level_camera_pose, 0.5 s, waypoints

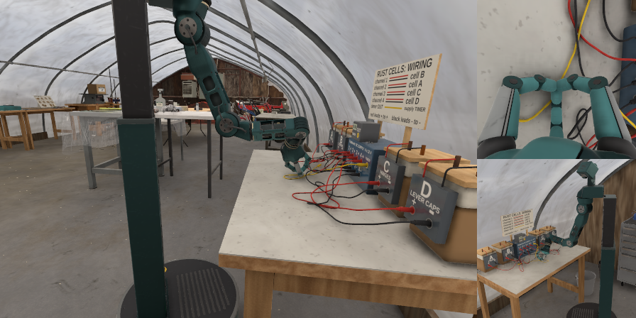R 281 310 986, 46 84 29, 73 -17 -67, 0, tips 0 -8 136, 6 4 137, -7 4 136. Base. Camera 327, 1 25 97, 100 -2 0
R570577497546584529573483433000t500500500i500500500m500500500 B500500500

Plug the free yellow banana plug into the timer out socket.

R565580493547584527571482432000t500506496i490494493m507496494
